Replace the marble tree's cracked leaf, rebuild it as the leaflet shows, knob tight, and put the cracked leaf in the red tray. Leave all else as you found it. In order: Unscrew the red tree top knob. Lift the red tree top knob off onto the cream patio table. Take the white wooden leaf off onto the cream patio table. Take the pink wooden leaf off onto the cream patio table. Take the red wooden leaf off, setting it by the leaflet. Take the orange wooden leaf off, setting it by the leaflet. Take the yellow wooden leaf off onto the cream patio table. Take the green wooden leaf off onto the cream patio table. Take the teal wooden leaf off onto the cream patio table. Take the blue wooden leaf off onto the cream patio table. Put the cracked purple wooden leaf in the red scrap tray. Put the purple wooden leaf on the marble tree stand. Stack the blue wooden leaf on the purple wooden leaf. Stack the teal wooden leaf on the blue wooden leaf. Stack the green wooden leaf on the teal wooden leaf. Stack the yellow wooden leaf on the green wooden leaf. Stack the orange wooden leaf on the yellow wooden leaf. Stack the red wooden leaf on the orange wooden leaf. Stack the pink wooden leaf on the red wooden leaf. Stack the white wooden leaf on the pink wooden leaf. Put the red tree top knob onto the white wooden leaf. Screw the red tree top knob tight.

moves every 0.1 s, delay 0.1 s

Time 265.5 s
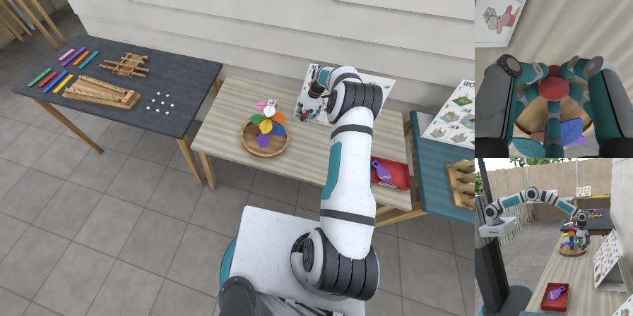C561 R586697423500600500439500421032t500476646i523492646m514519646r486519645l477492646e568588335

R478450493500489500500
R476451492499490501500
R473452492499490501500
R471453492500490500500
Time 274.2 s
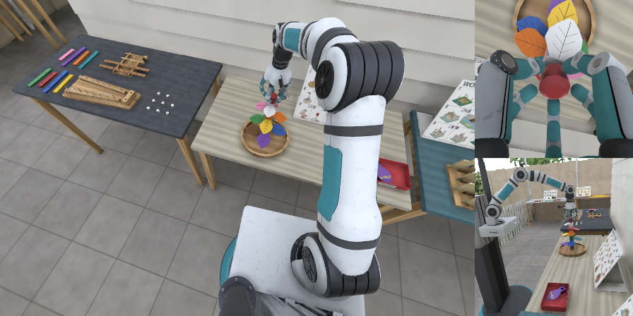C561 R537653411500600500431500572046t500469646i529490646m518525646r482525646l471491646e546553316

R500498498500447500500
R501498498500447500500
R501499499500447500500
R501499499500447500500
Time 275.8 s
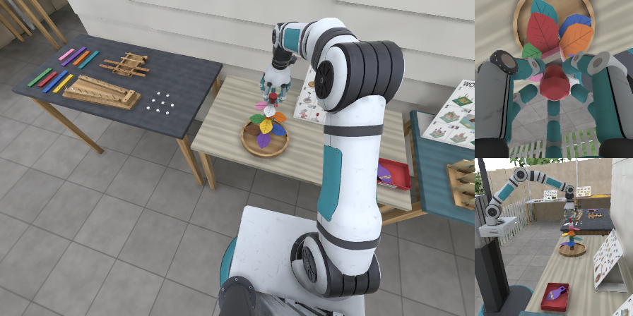C561 R537653411500600500487500401046t500469646i529490646m518525646r482525646l470491646e546553315

Rt500505500i491503500m494492500r506492500l509503500
R501499499500501500500t500505500i496501500m498497500r502497500l504501500
Rt500505500i501500500m501501500r500501500l504501500
R501499499t500504498i495502497m497495497r503496497l505502497
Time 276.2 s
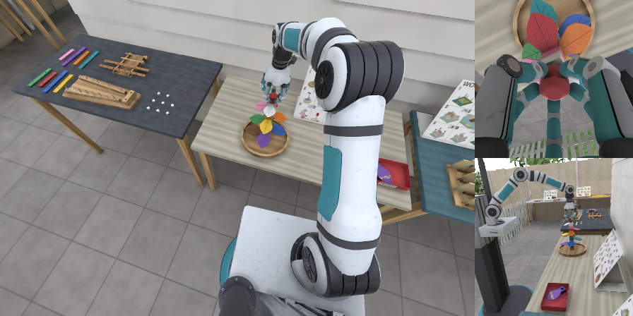C561 R537653411500600500486500401036t500475647i524492647m516521647r484521647l476492647e546553316

R501499499500514500500t500507496i488504494m492489494r508489494l512504494
R501499498500535500500t500509495i484505492m489485492r510485492l515505492
R501498498500548500500t500507496i488505494m491489493r508489494l511503494
R501498499500552500500t500509496i487506494m490488493r509488494l513504494
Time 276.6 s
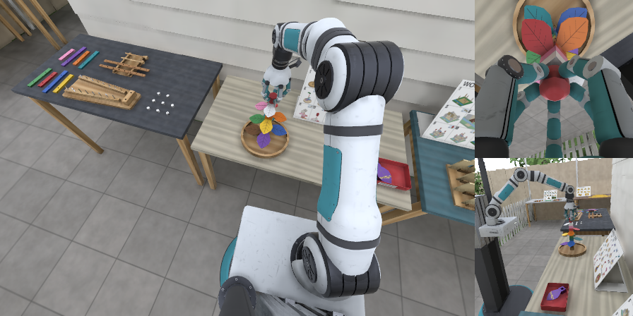C561 R537653411500600500454500411033t500476646i523492646m515520646r485520646l477493646e546553316

R501498499500553500500t500511495i485507492m489486492r510487492l515505492
R501498499501553500500t500511494i484507491m488486491r511486491l516506491
R500498499501553500500
R500498499500553500500i484507492
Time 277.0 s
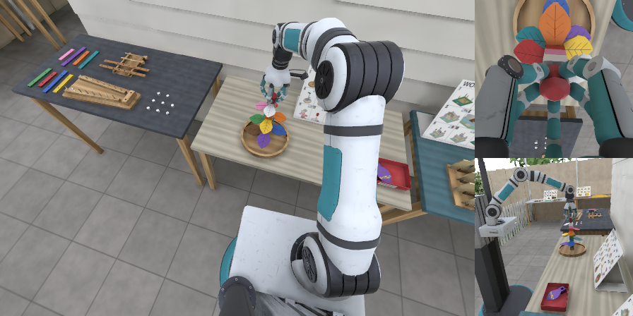C561 R537653411500600500405500470033t500477646i523492646m515520646r486520646l478493646e546553316

R500498499500553500500t500511495
R500498499501553500500
R500498499501553500500
R500498500500553500500
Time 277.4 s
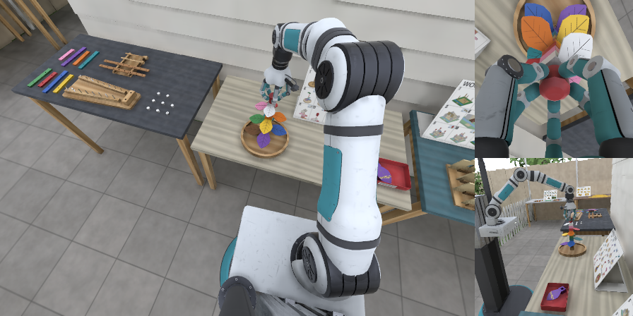C561 R537653410500600500412500547033t500476646i523492646m515520646r486520646l478493646e546553316

R500498500500553500500
R500498500501553500500
R500498500501553500500
R501498500501553500500
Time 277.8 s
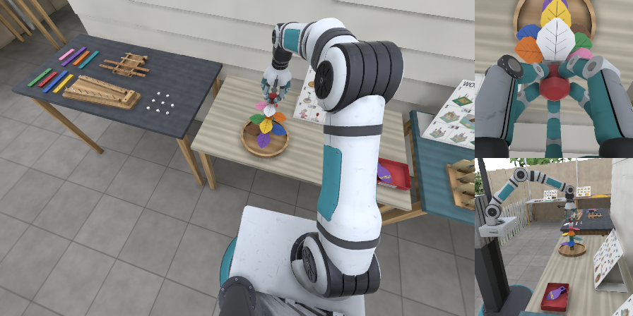C561 R537653411500600500471500596033t500476646i523492646m515520646r486520646l478492646e546553316

R501498500500553500500i485509492m487487491r511487492
R501498499500553500500
R501498500501553500500
R501498500501553500500
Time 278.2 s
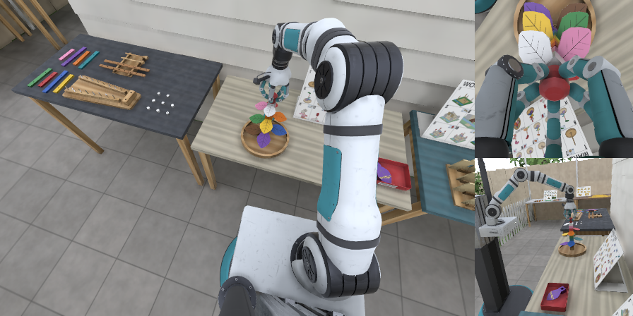C561 R537653410500600499548501588033t500477646i523492646m515520646r485520646l478492646e546553316

R501498500501553500500
R501498500500554500500
R501498499500553500500
R501498499501553500500
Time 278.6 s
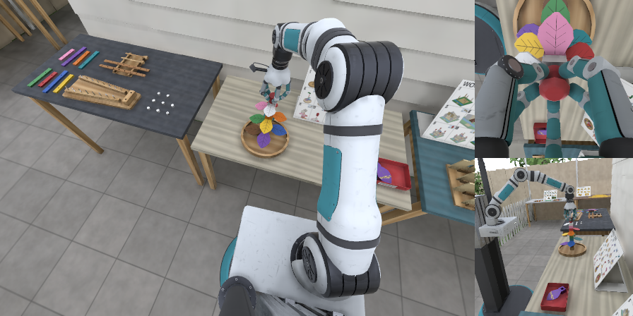C561 R537653411500600499596500527033t500477646i523492646m514521646r485520646l478492646e546553316

R501498499501553500500
R502498500500553500500
R502498500500553500500i485507492m489486491l515507491
R502498499500553500500
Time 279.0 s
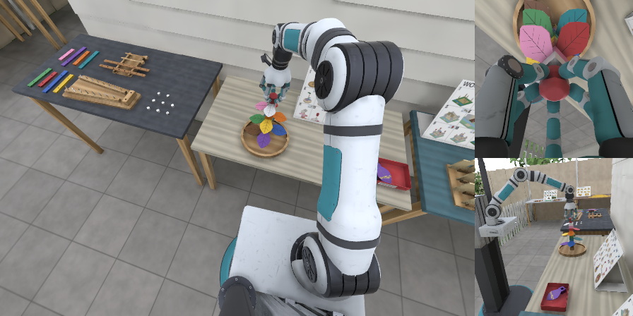C561 R537653411500600500587500450033t500477646i523493646m514521646r485520646l477492646e546553316

R501498499500553500500
R501498499500547500500
R501498499501527500500
hold
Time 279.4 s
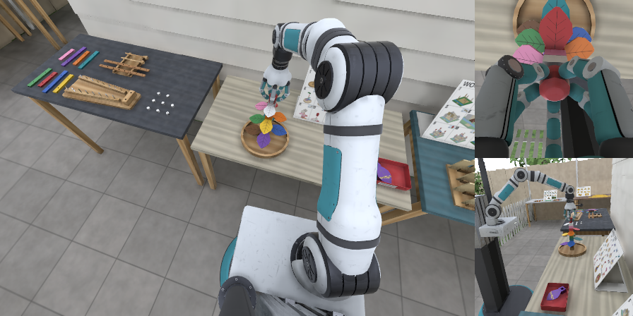C561 R537653411500600500533500406033t500477646i523493646m515521646r485520646l477493646e546553316

R501498499500501500500
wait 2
Rt500507497i490505495m492490495r508491495l510505495
Rt500502499i498501499m498498499r502498499l503501499
Rt500499500i501500500m500501500r500501500l499500500
R501498498500499500500
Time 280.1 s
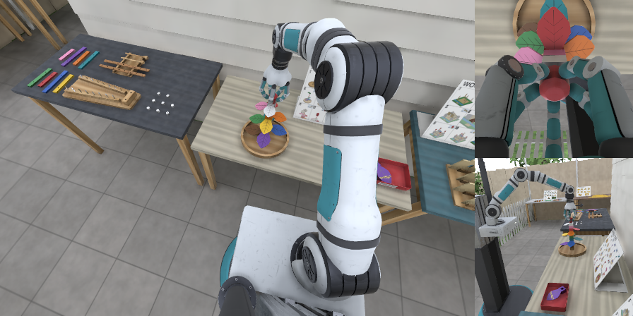C561 R537653411500600500531500405034t500477646i523492646m515521646r485521646l477493646e546553316

Rt500499500i501500500m500500499r500500499
R501499498500496500500t500499500m501500500r500500499l500500499
R501499499500478500500t500496500i503499500m502503500r498503500l497499500
R501499499500459500500r498503500l496499500
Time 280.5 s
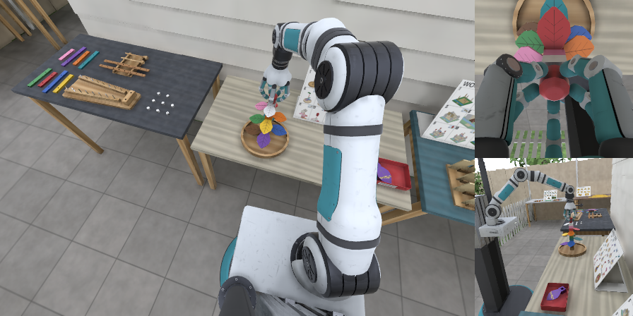C561 R537653411500600500533500406037t500475646i525492646m516522646r484522646l475492646e546553316

R501499498500450500500m501502500l497499500
R501499498500448500500i502499500
R501499499500447501500t500499500m501500500
R501499499500447501500t500498500i502500500l499499500
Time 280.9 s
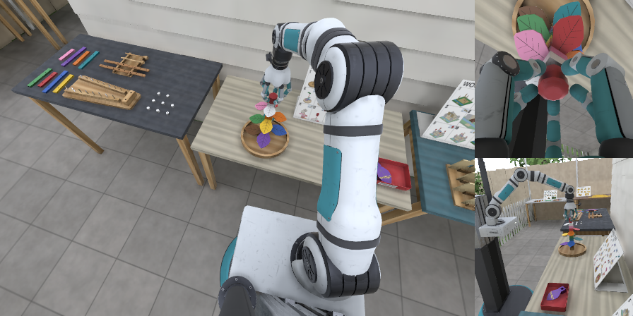C561 R537653411501600500585499448044t500471646i527491646m517525646r482525646l472491646e546553316

R501499499500447500500
R500498499500447500500
R500499499500447500500
R501499498500447500500
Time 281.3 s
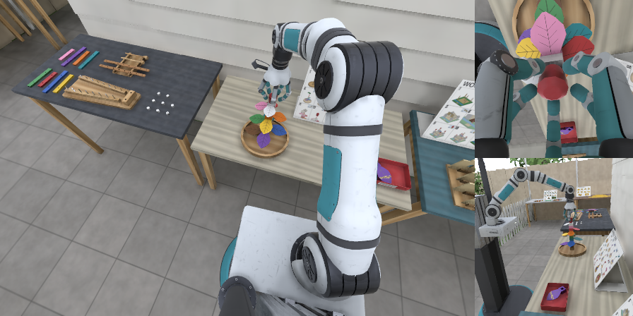C561 R537653411500600500597500525045t500469646i529491646m518525646r482525646l471490646e546553316

R501499498500447500500
R501498499500447501500
R501499499500447501500
R501499499500447500500
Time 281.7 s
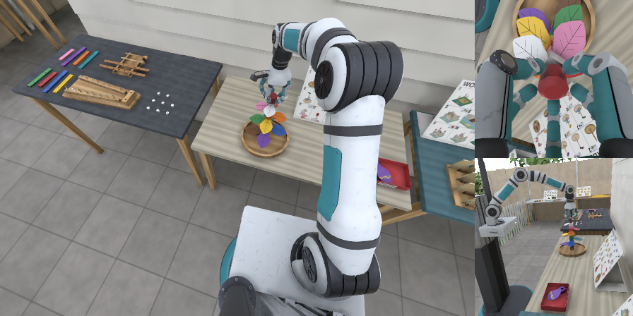C561 R537653411500600500550500586045t500469646i529491646m518525646r482525646l471490646e546553316

R501499498500447500500
R500499498500447500500
R501499499500447500500
R501499499500447500500
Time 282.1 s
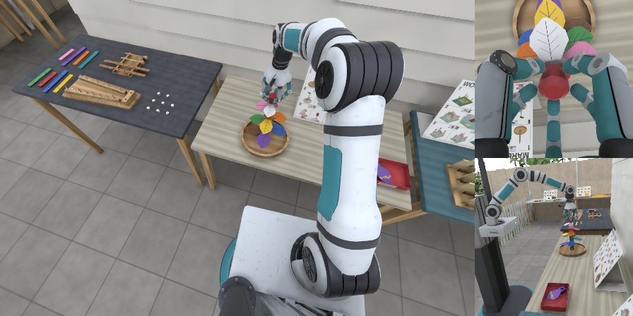C561 R537653411500600500474500596045t500469646i529491646m518525646r482525646l471490646e546553316

R501499499500447500500
R500498499500447500500
R500498499500447500500
R501499498500447500500
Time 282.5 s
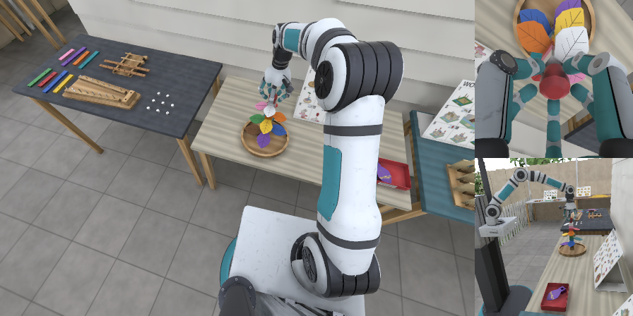C561 R537653411500600500413500549045t500469646i529491646m518525646r482525646l471490646e546553316

R501499498500447500500
R501499499500447500500
R501499499500447500500
R501499499500447501500
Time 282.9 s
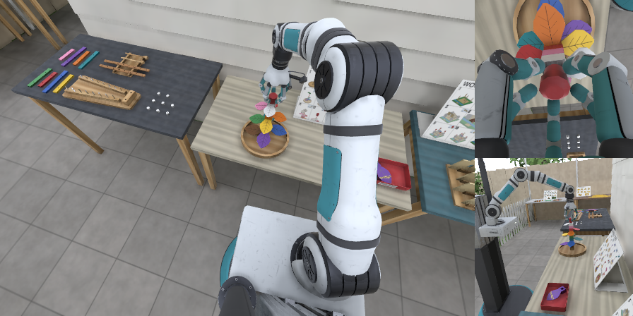C561 R537653411500600500404500472045t500469646i529491646m518525646r482525646l471490646e546553316

R501499498500447501500
R501499498501447500500
R500498499501447500500
R500498499500461500500
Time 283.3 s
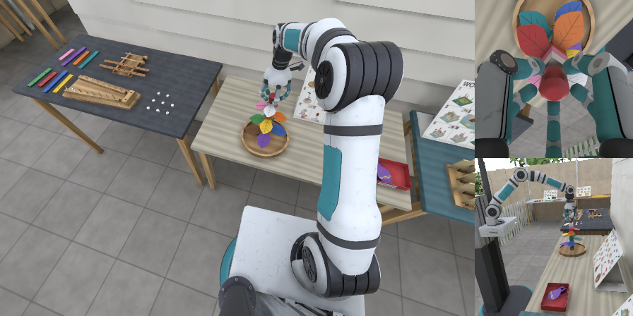C561 R537653411500600500453500412045t500469646i529491646m518525646r482525646l471490646e546553316

R501499499500482500500
hold
hold
Rr500501500l499500500
